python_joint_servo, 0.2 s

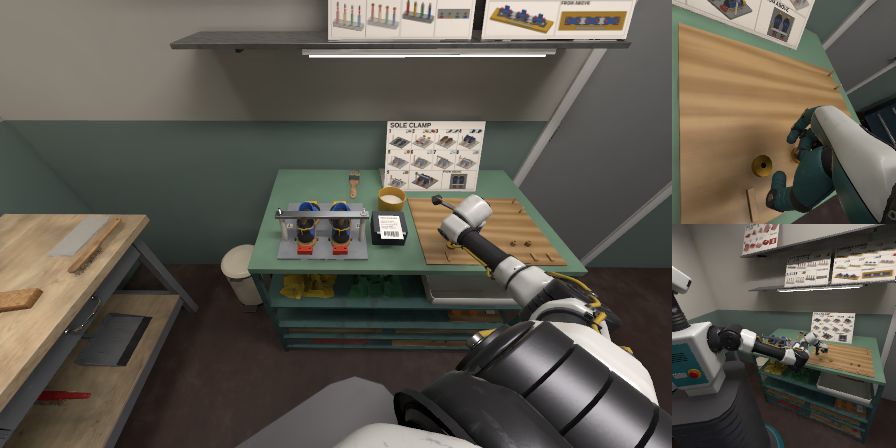R joints -4 57 75 23 -61 70, 352 -698 71, 0 0 -100, 34 -94 0, 24, tips 16 20 107, 16 74 107, 6 43 74, -10 40 66, -21 39 60. Torso joints 455. Base. Head -30 45. Camera 60 -48 710, 61 -35 -71, -50 -87 0
arm.servo_j([-0.069, 0.989, 1.302, 0.400, -1.059, 1.230])
arm.gripper.move(0.024)
arm.move_thumb(0.016, 0.020, 0.107)
arm.move_index(0.016, 0.074, 0.107)
arm.move_middle(0.006, 0.043, 0.074)
arm.move_ring(-0.010, 0.040, 0.066)
arm.move_little(-0.021, 0.039, 0.060)
torso.move(0.455)
base.move(0.000, 0.000, 0.000)
head.move(-0.524, 0.785)

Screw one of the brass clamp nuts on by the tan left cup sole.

arm.servo_j([-0.012, 0.898, 1.200, 0.319, -1.000, 1.186])
arm.gripper.move(0.026)
arm.move_thumb(0.016, 0.018, 0.107)
arm.move_index(0.016, 0.075, 0.107)
head.move(-0.522, 0.784)
